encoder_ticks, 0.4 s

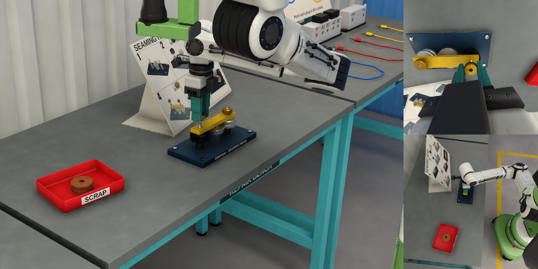R joints -63 -63 81 128 63 -100 -161, 552 -345 122, 0 0 -100, 16 99 0, 30. Torso joints 482. Base. Camera 28 1107 797, 30 -85 -43, -94 -34 1
1336,1336,2969,3501,2765,913,220,30,482,0,0,2048

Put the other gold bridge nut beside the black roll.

1335,1337,2965,3498,2762,916,214,20,483,0,0,2048
